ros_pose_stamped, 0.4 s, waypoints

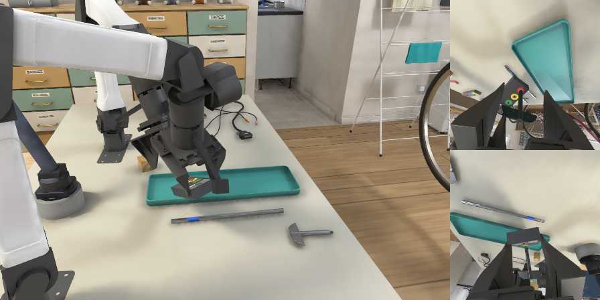R 324 -113 119, -4 39 -92, -86 -48 -17, 54. L 243 16 111, 37 -30 -88, 56 83 -5, 75. Camera 334 -670 477, 6 89 -46, 100 -7 0
right_pose: {position: {x: 0.3240, y: -0.1131, z: 0.1192}, orientation: {x: -0.853, y: 0.482, z: 0.113, w: 0.162}}
right_gripper: {position: 0.0537}
left_pose: {position: {x: 0.2433, y: 0.0157, z: 0.1114}, orientation: {x: 0.280, y: 0.928, z: -0.095, w: 0.228}}
left_gripper: {position: 0.0750}

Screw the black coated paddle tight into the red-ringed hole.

right_pose: {position: {x: 0.3256, y: -0.1120, z: 0.1196}, orientation: {x: -0.853, y: 0.482, z: 0.112, w: 0.166}}
right_gripper: {position: 0.0436}
left_pose: {position: {x: 0.2346, y: -0.0178, z: 0.1196}, orientation: {x: -0.099, y: 0.964, z: -0.179, w: 0.171}}
left_gripper: {position: 0.0286}
